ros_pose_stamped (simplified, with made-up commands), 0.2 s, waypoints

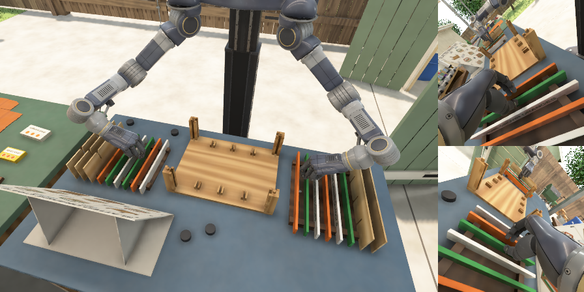R 519 -277 67, 0 16 -99, 0 99 16, 13, tips 15 33 125, 23 61 126, 6 61 125, -10 40 66, -21 39 60. L 457 357 67, 0 -16 -99, 0 99 -16, 14, tips 15 -33 124, 24 -61 125, 6 -61 126, -10 -40 66, -21 -39 60. Base. Camera 1024 159 749, -67 -16 -73, -24 97 1
right_pose: {position: {x: 0.5187, y: -0.2766, z: 0.0665}, orientation: {x: -0.001, y: 0.997, z: 0.081, w: 0.000}}
right_gripper: {position: 0.0135}
right_thumb: {thumb_x: 0.0148, thumb_y: 0.0325, thumb_z: 0.1246}
right_index: {index_x: 0.0233, index_y: 0.0607, index_z: 0.1255}
right_middle: {middle_x: 0.0060, middle_y: 0.0613, middle_z: 0.1252}
right_ring: {ring_x: -0.0100, ring_y: 0.0401, ring_z: 0.0663}
right_little: {little_x: -0.0214, little_y: 0.0393, little_z: 0.0597}
left_pose: {position: {x: 0.4569, y: 0.3569, z: 0.0672}, orientation: {x: 0.001, y: 0.997, z: -0.078, w: 0.000}}
left_gripper: {position: 0.0137}
left_thumb: {thumb_x: 0.0147, thumb_y: -0.0326, thumb_z: 0.1242}
left_index: {index_x: 0.0239, index_y: -0.0613, index_z: 0.1251}
left_middle: {middle_x: 0.0063, middle_y: -0.0613, middle_z: 0.1255}
left_ring: {ring_x: -0.0099, ring_y: -0.0400, ring_z: 0.0660}
left_little: {little_x: -0.0215, little_y: -0.0389, little_z: 0.0596}
base: {forward: 0.0000, left: 0.0000, turn_left: 0.000}

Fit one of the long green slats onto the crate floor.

right_pose: {position: {x: 0.5187, y: -0.2765, z: 0.0667}, orientation: {x: -0.001, y: 0.997, z: 0.080, w: 0.000}}
right_gripper: {position: 0.0138}
right_thumb: {thumb_x: 0.0145, thumb_y: 0.0327, thumb_z: 0.1245}
right_index: {index_x: 0.0234, index_y: 0.0609, index_z: 0.1256}
right_middle: {middle_x: 0.0059, middle_y: 0.0615, middle_z: 0.1253}
right_little: {little_x: -0.0212, little_y: 0.0393, little_z: 0.0598}
left_pose: {position: {x: 0.4575, y: 0.3553, z: 0.0555}, orientation: {x: 0.001, y: 0.997, z: -0.078, w: 0.000}}
left_gripper: {position: 0.0140}
left_thumb: {thumb_x: 0.0146, thumb_y: -0.0327, thumb_z: 0.1245}
left_index: {index_x: 0.0239, index_y: -0.0614, index_z: 0.1251}
left_middle: {middle_x: 0.0063, middle_y: -0.0615, middle_z: 0.1256}
left_ring: {ring_x: -0.0099, ring_y: -0.0401, ring_z: 0.0662}
left_little: {little_x: -0.0210, little_y: -0.0388, little_z: 0.0600}
base: {forward: 0.0001, left: 0.0000, turn_left: 0.000}
